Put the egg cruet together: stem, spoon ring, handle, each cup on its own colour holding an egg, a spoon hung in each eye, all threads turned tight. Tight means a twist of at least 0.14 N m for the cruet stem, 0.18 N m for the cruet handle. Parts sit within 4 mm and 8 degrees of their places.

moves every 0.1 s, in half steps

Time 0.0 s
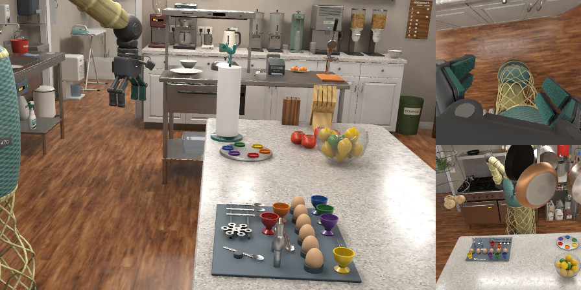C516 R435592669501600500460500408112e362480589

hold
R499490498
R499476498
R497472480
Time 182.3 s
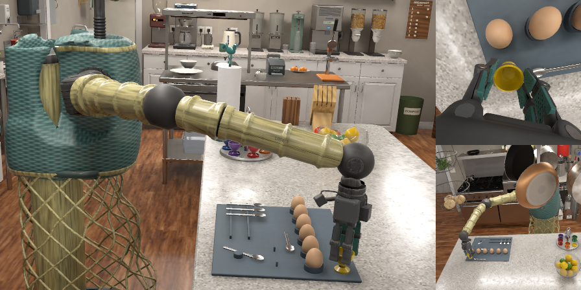C516 R584653550500600500551500586048e471576586

hold
hold
hold
R499480504
R500466513500498500500
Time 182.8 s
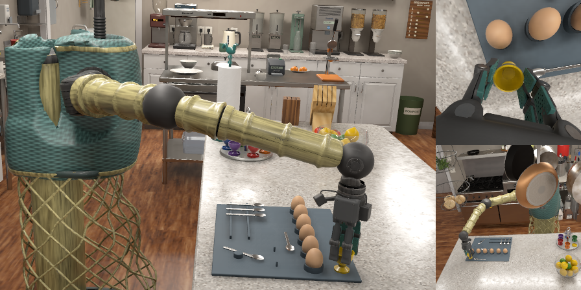C516 R584652550500600500551500586048e471575585

R500464542500494500500e487484492
R500474574500492500500
R501482595500490500500
R499490608501488502500
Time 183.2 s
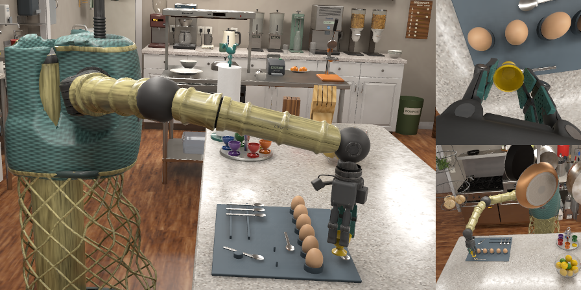C516 R584646563500600499546500589048e467571584

R500490612501486502500e491484499
R500492612502486499500e496488499
R500492612502486499500e501486504
R500492612503486501500e507488508
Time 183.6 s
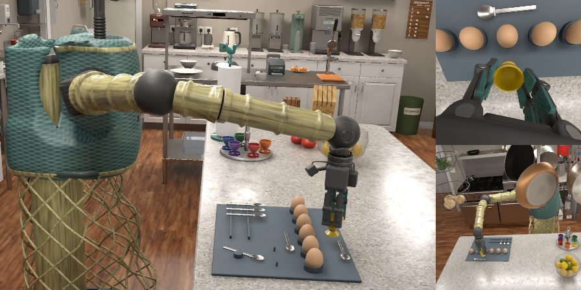C516 R584645587500600499536501593048e466567584

R502490616503486501500
R501490614501488502500
R501490614500488500500e519482519
R500492612502486499500e521490518
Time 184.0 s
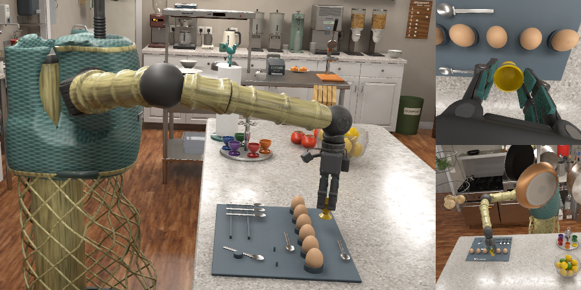C516 R585643612500600499527501596048e470563587

R500492610502486499500e524488521
R500492612503486501500e528486526
R501492614501488502500e534490531
R500492612500488500500e534490533
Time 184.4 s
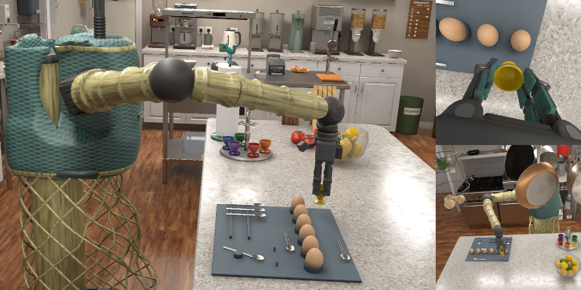C516 R585642636500600500517500599048e476560593

R500492610500486500500e535488534
R500490612502486499500e536486538
R502492609502488499500e537488540
R500492612500486500500e541490545
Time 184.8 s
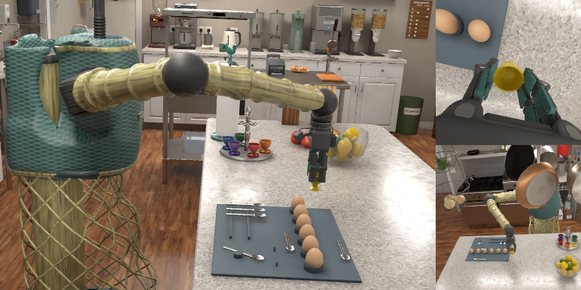C516 R585640660500600500507500600048e484557601

R500492612500486500500e542490549
R500492612500486500500e541490552
R500494610502488499500e542492553
R500492612502488499500e544492559
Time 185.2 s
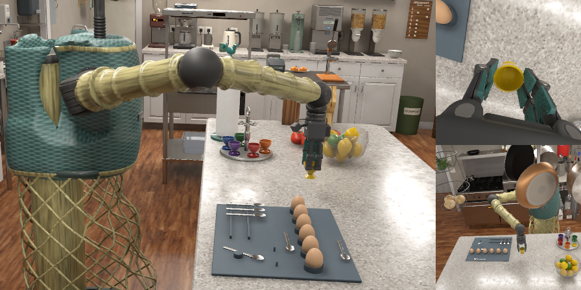C516 R585639684500600499497501600048e493555613

R500492610500486500500e542494560
R500492612500486500500e541494564
R500492612502486499500e540494567
R500492612502486499500e539496569
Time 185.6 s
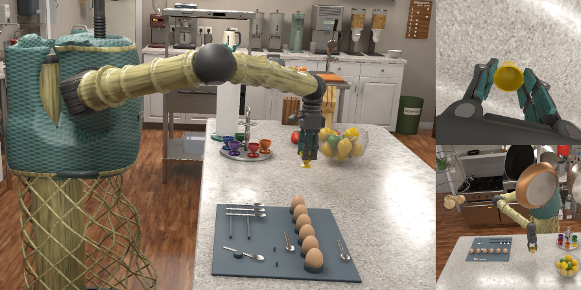C516 R585637708500600500487500599048e502553627

R502492609500488500500e537498572
R502494611500488500500e537500576
R500492612502486499500e535500577
R500492612502486499500e531500578
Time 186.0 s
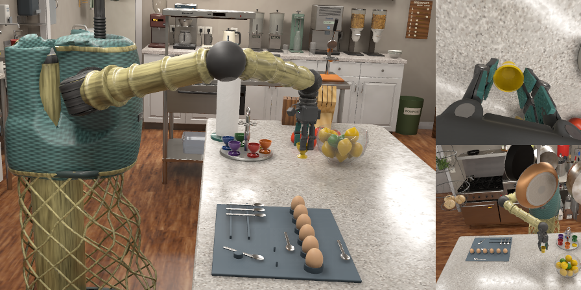C516 R586636732500600500477500597048e510553643

R500492610500486500500e528500581
R500494610500486500500e527504584
R493492610500488500500e524506583
R484492609502488499500e518502578
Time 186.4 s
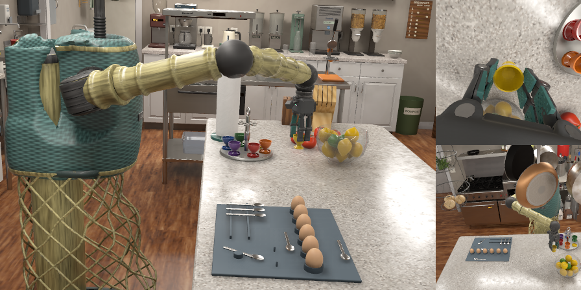C516 R585634756499600499467500594048e516554662

R473492606501486497500e513496574
R464492605501486497500e510494573
R453492598500488500500e507496563
R444492595500488500500e505498558
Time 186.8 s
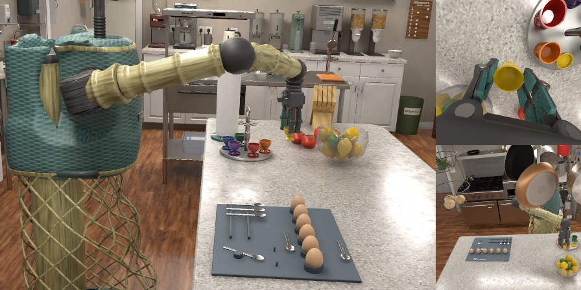C516 R578633779500600499458500591048e518553678

R434494586502488499500
R425494583502488499500
R422494580500490500500
R423498577501490502500e498492549
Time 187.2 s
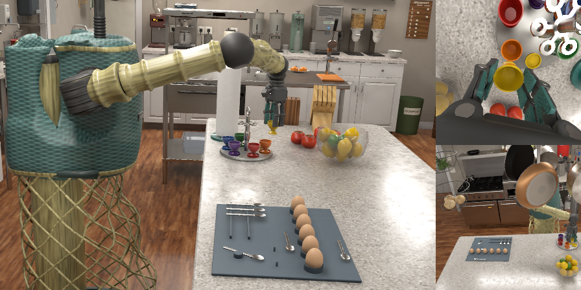C516 R563632797501600500450501587048e518550689

R436520566501490502500e502510544
R451542548e504518537
R472548529500496500500e506524523
R489540510
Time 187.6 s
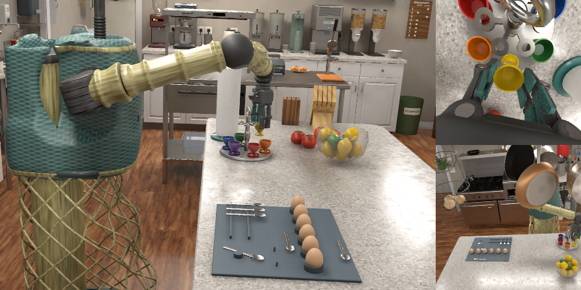C516 R552639809500600499446501584048e518553697

R496524501
R500508500
R500500500
hold
hold
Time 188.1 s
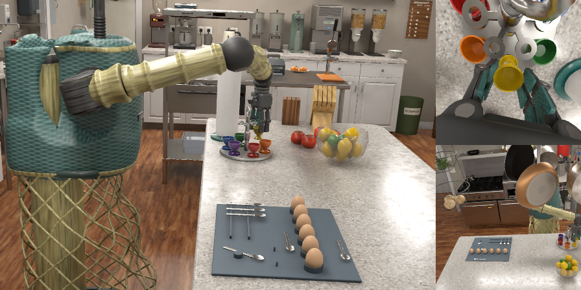C516 R551642809500600500446501584048e519554698

hold
R499500498
R499500496
hold
hold
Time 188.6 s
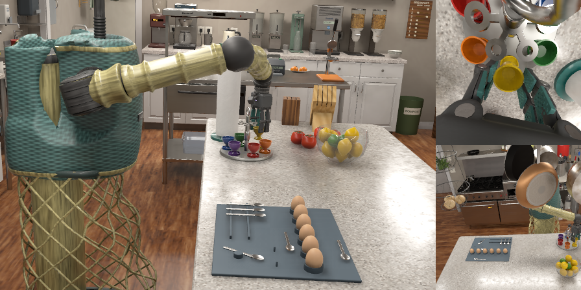C516 R551642808500600500446501584048e519554697

hold
R498516501
R498532501
R498538501
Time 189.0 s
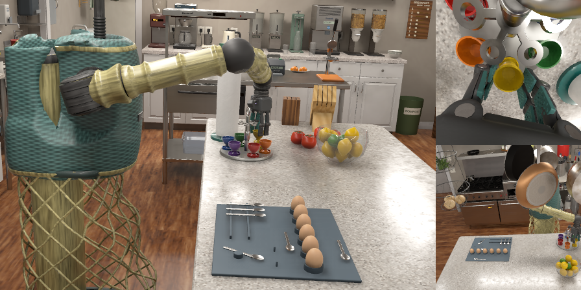C516 R551647808500600499446501584048e519556698

R498532501
R498524501
R500514500e505518496
Re504514492
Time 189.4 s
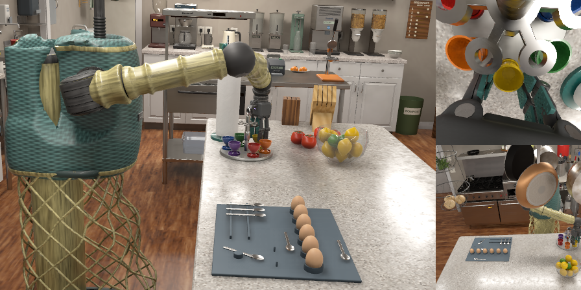C516 R551651809500600500446500584048e520559698

hold
hold
hold
hold
R500500500501500502510
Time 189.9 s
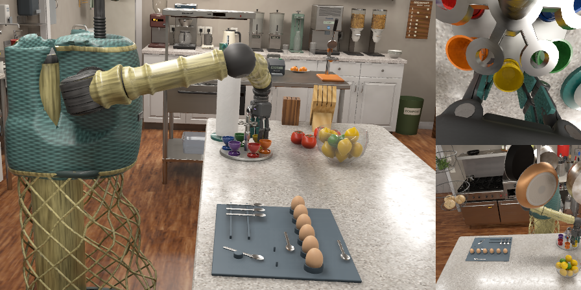C516 R551651809500600500446500584048e520560698

hold
hold
hold
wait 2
R501482497
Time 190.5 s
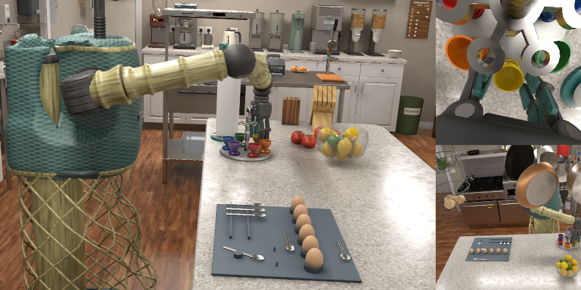C516 R551651808499600500446500584058e520560698

R508468491499502498500
R526468470501510497500
R545480446502516499500
R564490427502522499500
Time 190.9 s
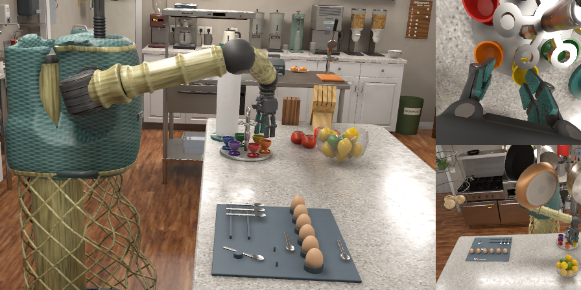C516 R558645800501600501453500588058e519556692

R572496420501524497500e500500443
R573496416501526496500e499502441
R569496411501526497500e496500440
R561496405501528497500e493496437
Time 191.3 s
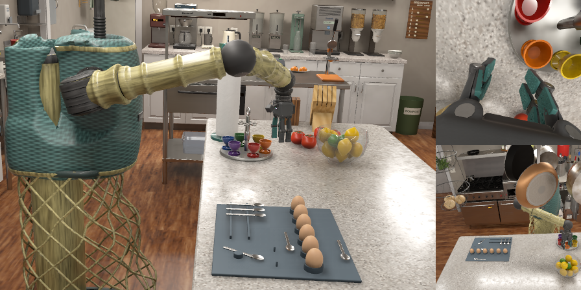C516 R574644781503600502471499596058e519556679

R552496400499530496500e490492434
R540494395499530496500e486486429
R528494391499530496500e482486422
R515496389501532496500
